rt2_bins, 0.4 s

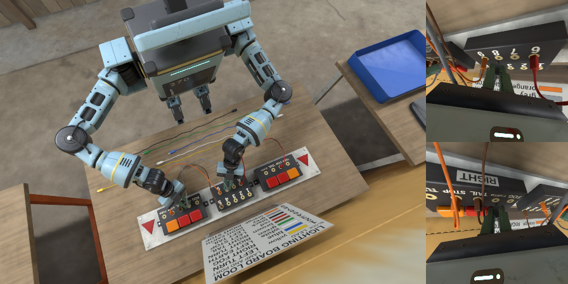R 612 -238 947, 57 31 -76, -48 88 -1, 11. L 619 -35 946, 56 -33 -76, 51 86 0, 11. Base. Camera 689 -137 1885, -30 13 -95, 40 91 0

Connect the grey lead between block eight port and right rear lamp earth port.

0 128 128 114 128 128 128 255 128 128 114 128 128 128 255 128 128 128
